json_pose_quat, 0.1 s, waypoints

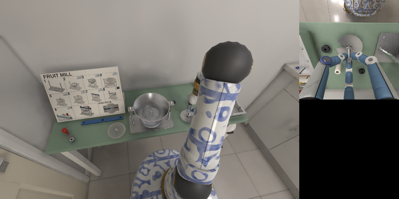R 425 -196 899, 0 1 -100, 51 86 1, 7, tips 0 -11 146, 10 5 146, -10 5 147. Base. Head -11 50. Camera 16 136 1548, 63 -12 -77, -19 -98 0
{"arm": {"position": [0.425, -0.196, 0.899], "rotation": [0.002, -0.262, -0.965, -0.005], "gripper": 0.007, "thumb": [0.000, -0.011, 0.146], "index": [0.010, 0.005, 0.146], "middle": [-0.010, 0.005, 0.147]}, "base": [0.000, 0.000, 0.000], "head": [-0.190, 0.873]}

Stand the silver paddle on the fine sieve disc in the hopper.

{"arm": {"position": [0.425, -0.196, 0.949], "gripper": 0.000, "thumb": [0.000, 0.000, 0.140], "index": [-0.006, -0.003, 0.136], "middle": [0.006, -0.003, 0.137]}, "base": [0.000, -0.001, 0.000]}
